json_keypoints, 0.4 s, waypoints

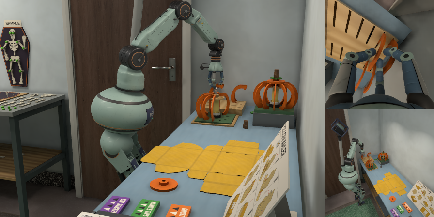R 398 374 913, -1 -4 -100, 15 99 -4, 21, tips 0 -18 147, 16 9 146, -16 9 147. Base. Camera 447 -1857 1307, -16 96 -24, 99 17 -1
{"arm": {"points": [398.3, 378.4, 1032.9, 394.4, 353.5, 913.8, 400.7, 393.7, 912.2], "thumb": [0.0, -18.2, 146.8], "index": [15.9, 9.2, 146.3], "middle": [-16.0, 9.3, 146.6]}, "base": [0.0, 0.0, 0.000]}

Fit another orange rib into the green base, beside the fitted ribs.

{"arm": {"points": [397.3, 377.7, 1032.8, 394.9, 358.5, 913.4, 399.9, 388.7, 912.4], "thumb": [0.0, -12.2, 146.8], "index": [11.9, 7.2, 146.3], "middle": [-12.0, 6.3, 146.6]}, "base": [-0.1, -0.1, 0.000]}
